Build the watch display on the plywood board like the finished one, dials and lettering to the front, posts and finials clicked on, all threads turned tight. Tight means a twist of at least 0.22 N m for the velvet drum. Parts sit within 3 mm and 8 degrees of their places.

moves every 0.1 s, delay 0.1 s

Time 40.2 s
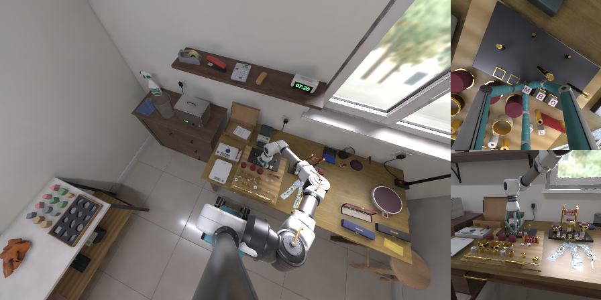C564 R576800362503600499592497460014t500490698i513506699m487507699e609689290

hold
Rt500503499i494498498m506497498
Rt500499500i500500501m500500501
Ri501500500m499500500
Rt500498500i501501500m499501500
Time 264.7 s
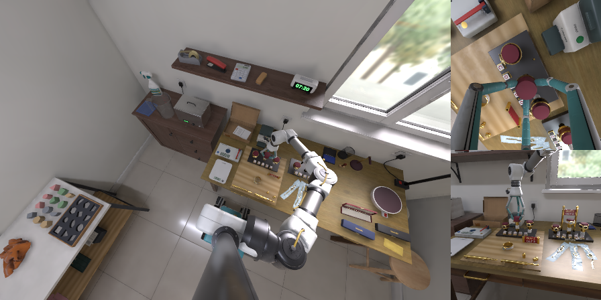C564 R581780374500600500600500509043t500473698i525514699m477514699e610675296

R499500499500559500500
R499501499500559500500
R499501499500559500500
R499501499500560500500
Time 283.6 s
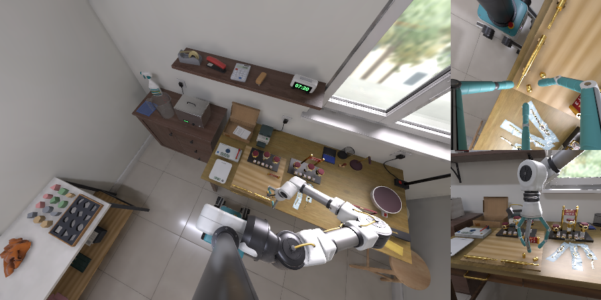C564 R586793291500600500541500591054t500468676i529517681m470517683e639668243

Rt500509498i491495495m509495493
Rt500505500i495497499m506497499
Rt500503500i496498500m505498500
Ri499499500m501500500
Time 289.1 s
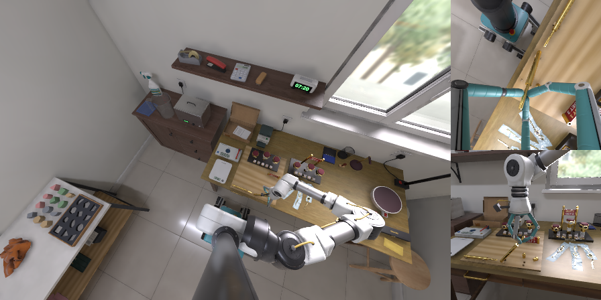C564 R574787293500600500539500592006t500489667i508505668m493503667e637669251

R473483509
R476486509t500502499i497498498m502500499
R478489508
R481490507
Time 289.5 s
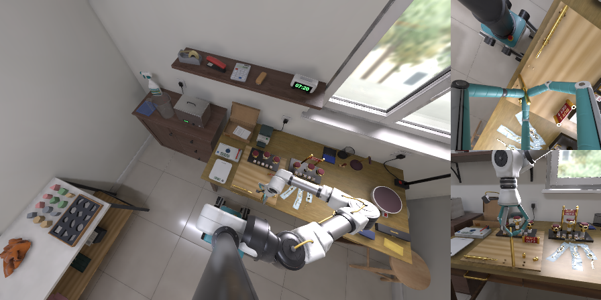C564 R565781297500600500539500592005t500491667i509504667m494503666e635668260

R484493505
R488495503
R492497501
hold
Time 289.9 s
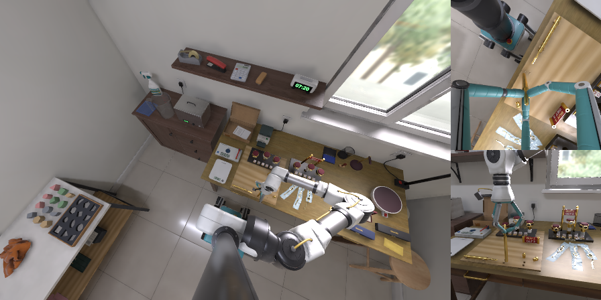C564 R560778299500600500539500592004t500491667i508504668m494503666e633669265

hold
R499499500
hold
hold
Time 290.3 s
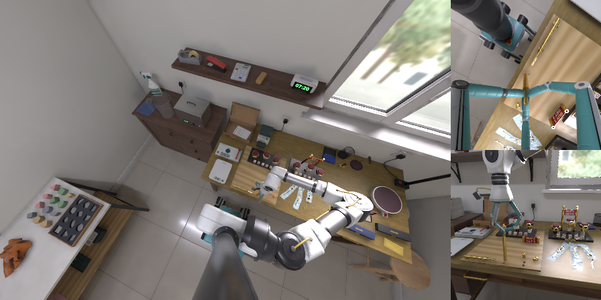C564 R559778299500600500539500592004t500491667i508504668m494503666e633669266

hold
R501491512500501500500i497498498m502499499
R503483526i496498498
R506474541501502500500
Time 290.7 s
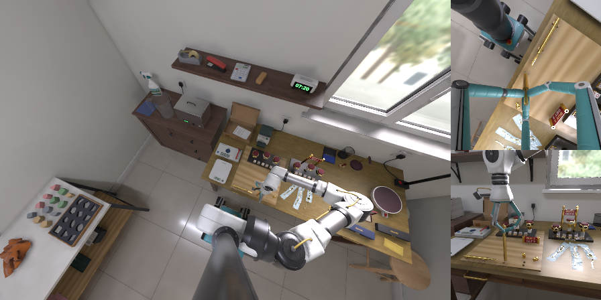C564 R560777300500600500539500592004t500491667i508504667m494503666e633668266

R508470549500503500500m502498498
R508467553500503500500t500502499
R508466554500503500500i496497497e494482517
R508466555501503500500t500503499m503499498e492481519
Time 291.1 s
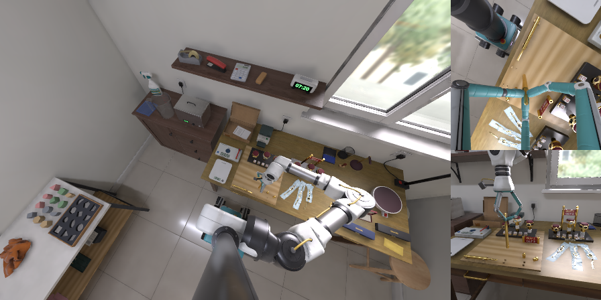C564 R563768315500600499542501591004t500491667i508504667m494502666e631664270

R509466555501503499500
R509466555501503499500i495497497m504499498
R508466555501503500500
R508467555500503500500
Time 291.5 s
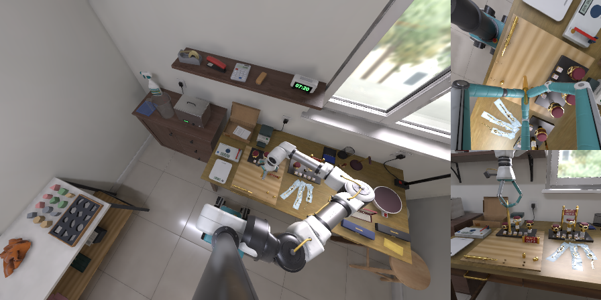C564 R566758334500600500545500589003t500491667i507504667m494502666e628658277

R509470556500504500500
R509475558501505500500
R509482560501506500500
R510489561501506499500
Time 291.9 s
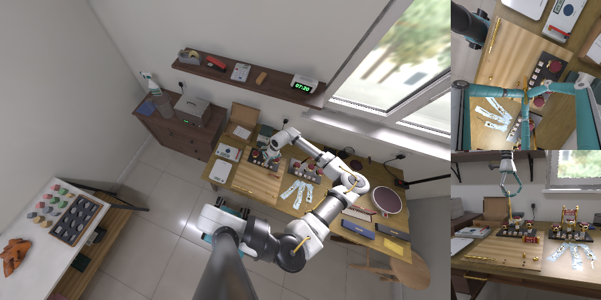C564 R570748353500600500549500587003t500491667i507504667m494502666e623654285

R510494563501507499500
R510498563501507499500
R510502561501507500500
R509515554501506500500
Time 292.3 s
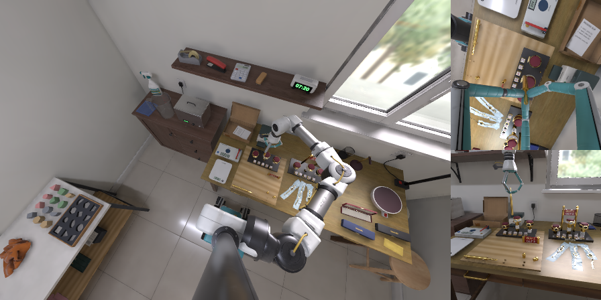C564 R574745374500600500555500583003t500491667i507504667m494502666e613655297

R507531544501505500500
R504547528
R502555514
R501553504
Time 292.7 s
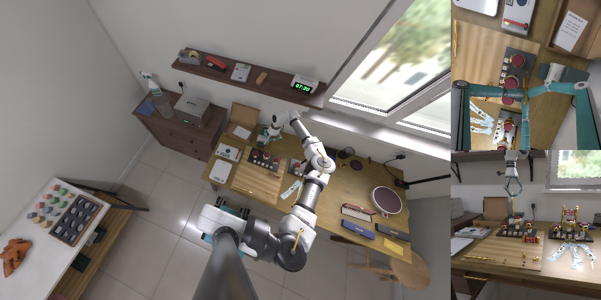C564 R577754390499600499560501580003t500491667i507504667m494502666e601662306

R500544500
R499528499
R498513499501500499500i496496497
hold
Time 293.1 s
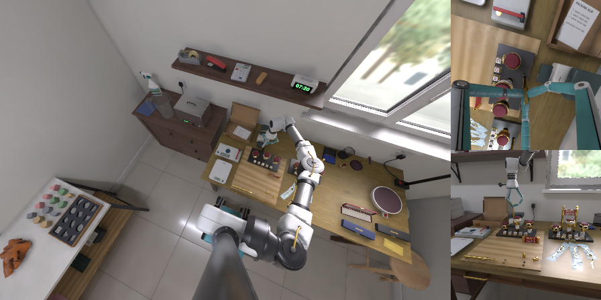C564 R577770392499600500561501580003t500491667i507504667m494502666e596671308

hold
hold
hold
R497500498
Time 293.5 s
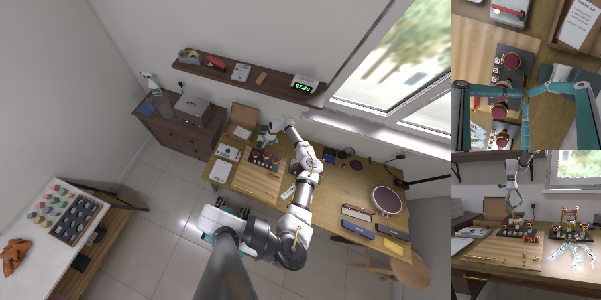C564 R577771392500600500561500579003t500491667i508504667m494502666e596672308

R495501497
R494502497
R496502498
R497502498
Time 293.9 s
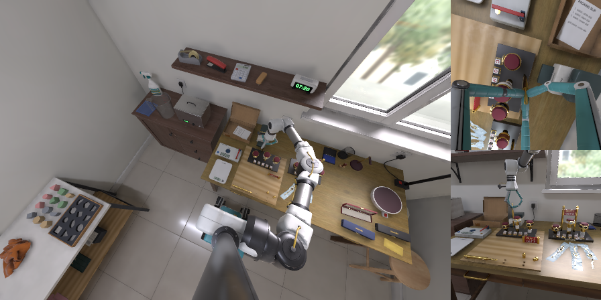C564 R576772391500600500561500580003t500491667i508504667m494502666e596672308

R498503499
R499503499
R499503499
R499502499
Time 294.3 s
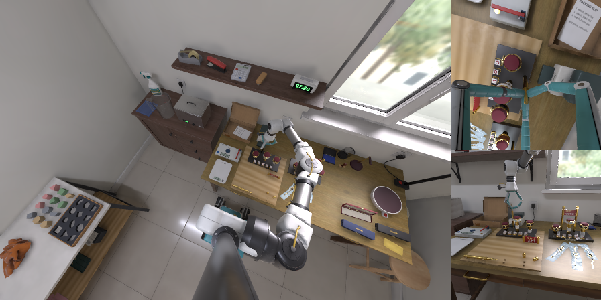C564 R576773391500600500561500580003t500491667i508504667m494502666e595673308

R498502499
R499502498
R500503497
R502503496
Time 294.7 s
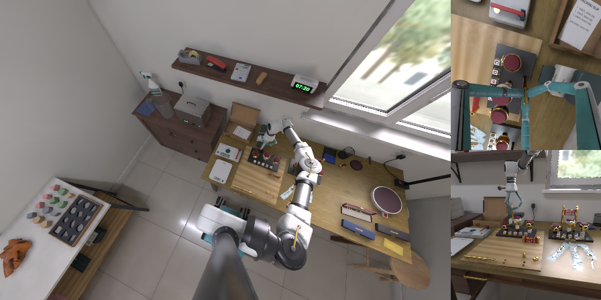C564 R576774391500600500561500579003t500491667i508504667m494502666e595673308

Rt500504498m503498499
R500500498
hold
hold
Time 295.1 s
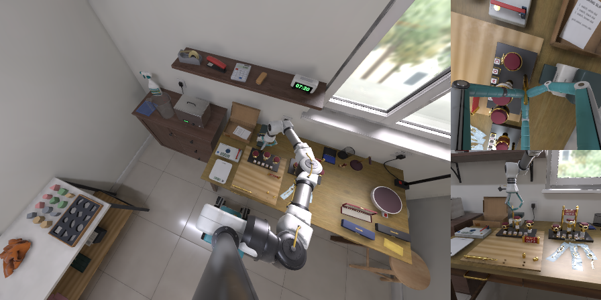C564 R577776390500600500561500579003t500491667i508504667m494502666e596674307

R498503499
R498507500
R498511500t500503498i496497498
R499511500
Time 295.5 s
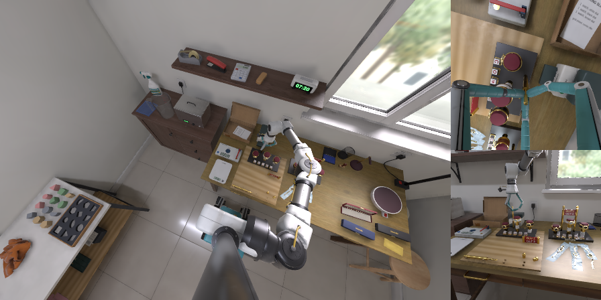C564 R577777391500600500561500580003t500491667i508504667m494502666e595675307

R500514499t500502499m502499499
R500516499
R499516499
R499515498t500502500
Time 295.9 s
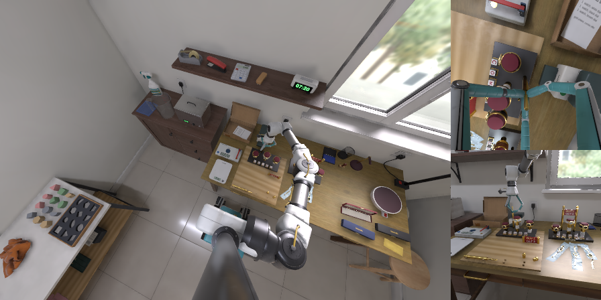C564 R577781391500600500561500579003t500492666i508504666m494502665e594677308

R499515497
R500518497
hold
hold
